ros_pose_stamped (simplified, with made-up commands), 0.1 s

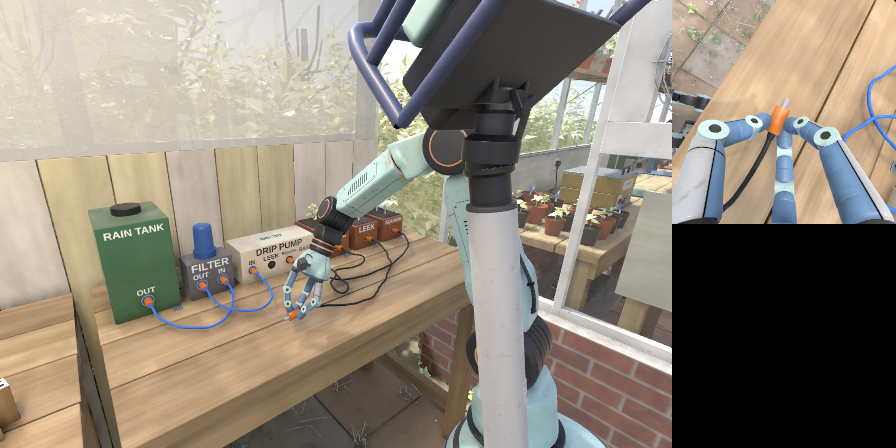R 408 117 65, 7 52 -85, 99 -15 -1, 7, tips 0 -24 145, 7 2 147, -3 2 146. Base. Camera -129 603 527, 61 -72 -32, -76 -65 1
pose: {position: {x: 0.4083, y: 0.1166, z: 0.0653}, orientation: {x: -0.731, y: -0.627, z: -0.204, w: 0.178}}
gripper: {position: 0.0073}
thumb: {thumb_x: 0.0000, thumb_y: -0.0242, thumb_z: 0.1452}
index: {index_x: 0.0069, index_y: 0.0024, index_z: 0.1472}
middle: {middle_x: -0.0027, middle_y: 0.0023, middle_z: 0.1461}
base: {forward: 0.0000, left: 0.0000, turn_left: 0.000}

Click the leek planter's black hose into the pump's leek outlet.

pose: {position: {x: 0.4387, y: 0.0886, z: 0.0708}, orientation: {x: -0.812, y: -0.538, z: -0.183, w: 0.132}}
gripper: {position: 0.0352}
thumb: {thumb_x: 0.0000, thumb_y: 0.0058, thumb_z: 0.1282}
index: {index_x: -0.0321, index_y: -0.0186, index_z: 0.1072}
middle: {middle_x: 0.0323, middle_y: -0.0187, middle_z: 0.1071}
base: {forward: -0.0001, left: 0.0001, turn_left: 0.000}
